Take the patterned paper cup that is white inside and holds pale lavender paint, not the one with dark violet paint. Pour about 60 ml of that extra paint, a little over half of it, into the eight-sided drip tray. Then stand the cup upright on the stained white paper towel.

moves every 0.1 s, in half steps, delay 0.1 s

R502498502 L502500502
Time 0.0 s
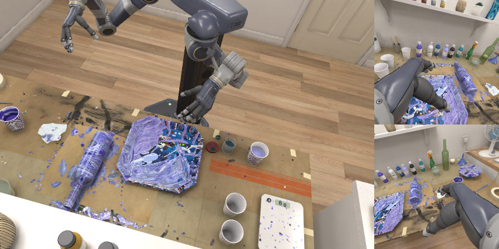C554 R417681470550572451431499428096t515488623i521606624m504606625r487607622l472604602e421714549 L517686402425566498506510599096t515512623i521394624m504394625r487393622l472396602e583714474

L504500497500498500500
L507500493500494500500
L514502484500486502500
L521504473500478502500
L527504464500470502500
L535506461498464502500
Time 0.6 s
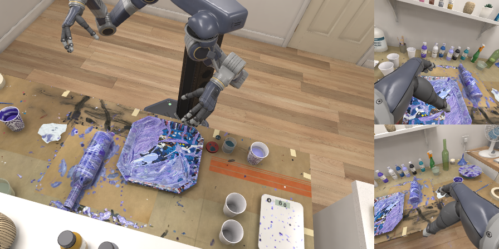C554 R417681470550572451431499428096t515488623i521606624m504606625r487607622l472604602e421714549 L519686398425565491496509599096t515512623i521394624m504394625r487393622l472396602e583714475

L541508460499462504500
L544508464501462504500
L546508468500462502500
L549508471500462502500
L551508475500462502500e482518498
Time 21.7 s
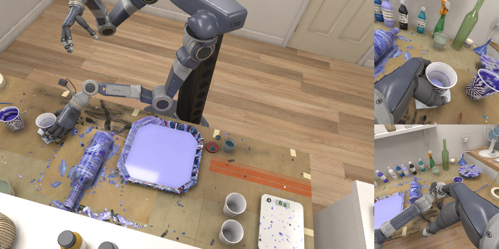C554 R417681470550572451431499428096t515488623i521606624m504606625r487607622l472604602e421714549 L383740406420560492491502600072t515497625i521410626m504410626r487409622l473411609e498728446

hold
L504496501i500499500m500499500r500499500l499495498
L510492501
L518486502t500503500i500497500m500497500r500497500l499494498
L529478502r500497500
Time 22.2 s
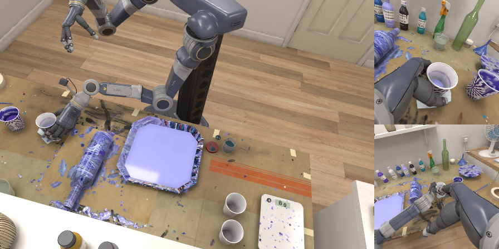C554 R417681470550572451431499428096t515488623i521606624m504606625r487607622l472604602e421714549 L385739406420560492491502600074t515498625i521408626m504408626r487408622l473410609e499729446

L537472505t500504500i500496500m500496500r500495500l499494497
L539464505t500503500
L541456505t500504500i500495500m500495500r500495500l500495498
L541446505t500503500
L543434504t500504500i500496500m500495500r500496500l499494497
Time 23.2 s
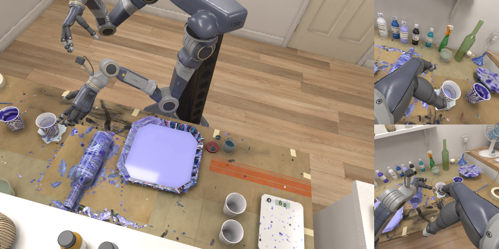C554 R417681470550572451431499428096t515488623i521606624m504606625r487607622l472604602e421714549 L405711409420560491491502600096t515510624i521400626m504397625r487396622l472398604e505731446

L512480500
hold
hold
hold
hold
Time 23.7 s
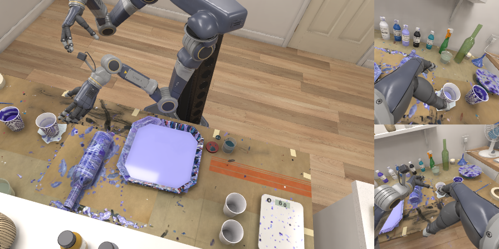C554 R417681470550572451431499428096t515488623i521606624m504606625r487607622l472604602e421714549 L407707409420560492491502600096t515510624i521396625m504396625r487396622l472397603e504731445

L502498502
hold
hold
hold
hold
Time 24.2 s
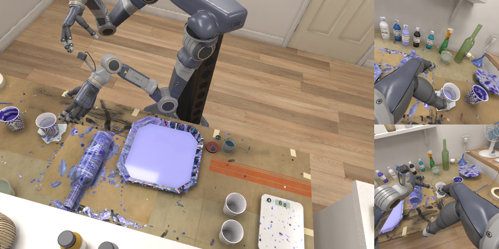C554 R417681470550572451431499428096t515488623i521606624m504606625r487607622l472604602e421714549 L407707409420560492491502600096t515510624i521396625m504396625r487396622l472397603e504731446

hold
hold
hold
hold
hold
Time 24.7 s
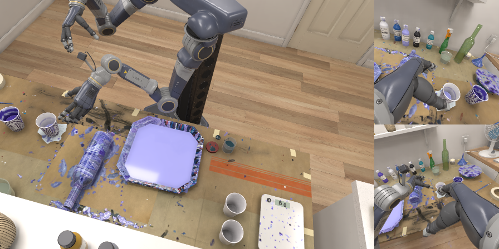C554 R417681470550572451431499428096t515488623i521606624m504606625r487607622l472604602e421714549 L407707409420560492491502600096t515510624i521396625m504396625r487396622l472397603e503731446

hold
hold
hold
hold
hold
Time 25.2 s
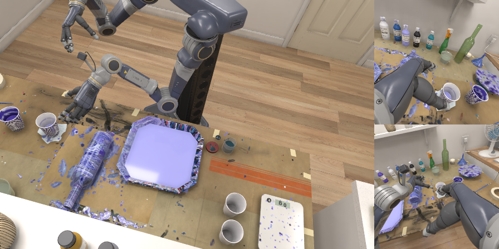C554 R417681470550572451431499428096t515488623i521606624m504606625r487607622l472604602e421714549 L407707409420560492491502600096t515510624i521396625m504396625r487396622l472397603e503731446

done
